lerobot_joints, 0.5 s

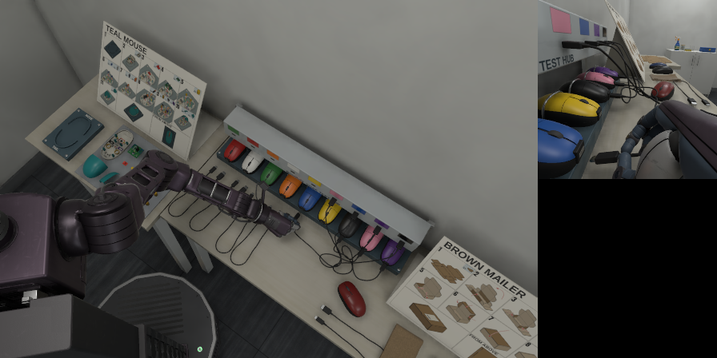R joints 48 6 130 77 -35 4 35, 192 -577 34, 23 -61 -76, -85 -50 15, 0, tips 15 32 91, 16 44 92, 6 37 57, -8 35 51, -18 34 46. Torso joints 799. Base. Camera -248 -398 1293, 43 -9 -90, -16 -99 2
{"j1.pos": 47.9, "j2.pos": 5.7, "j3.pos": 129.9, "j4.pos": 76.8, "j5.pos": -34.9, "j6.pos": 3.7, "j7.pos": 35.2, "grip.pos": 0, "thumb_x.pos": 14.9, "thumb_y.pos": 32.2, "thumb_z.pos": 90.8, "index_x.pos": 16.2, "index_y.pos": 43.5, "index_z.pos": 92.2, "middle_x.pos": 5.8, "middle_y.pos": 36.8, "middle_z.pos": 56.6, "ring_x.pos": -8.1, "ring_y.pos": 34.7, "ring_z.pos": 50.9, "little_x.pos": -18.1, "little_y.pos": 34.0, "little_z.pos": 45.9, "t1.pos": 798.8, "forward.pos": 0.0, "left.pos": 0.0, "turn_left.pos": 0.0}

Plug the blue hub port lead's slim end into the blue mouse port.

{"j1.pos": 22.1, "j2.pos": -3.2, "j3.pos": 103.0, "j4.pos": 71.8, "j5.pos": -18.1, "j6.pos": 4.9, "j7.pos": 57.9, "grip.pos": 0, "thumb_x.pos": 14.5, "thumb_y.pos": 35.8, "thumb_z.pos": 88.8, "index_x.pos": 16.9, "index_y.pos": 39.3, "index_z.pos": 89.8, "middle_x.pos": 5.8, "middle_y.pos": 36.9, "middle_z.pos": 56.2, "ring_x.pos": -8.1, "ring_y.pos": 34.7, "ring_z.pos": 51.0, "little_x.pos": -18.2, "little_y.pos": 33.8, "little_z.pos": 45.9, "t1.pos": 798.9, "forward.pos": 0.1, "left.pos": -0.1, "turn_left.pos": 0.0}
